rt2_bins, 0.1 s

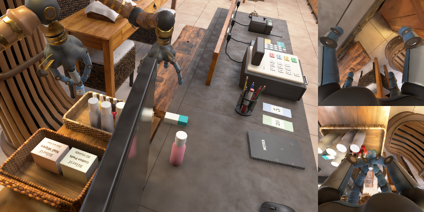R 463 -236 222, 5 27 -96, -71 69 16, 11, tips 0 -15 178, 15 0 178, 0 15 178, -16 -1 179. L 660 138 71, 0 0 -100, 0 -100 0, 195, tips 0 110 179, 110 0 179, 0 -110 179, -110 0 179. Camera 929 -820 730, -19 73 -65, 94 33 9

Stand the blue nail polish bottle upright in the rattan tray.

0 126 128 110 128 128 129 255 128 128 128 128 128 128 128 128 128 128 128 128 128 128 128 128 128 128 0 128 128 128 128 128 128 128 128 128 128 128 128
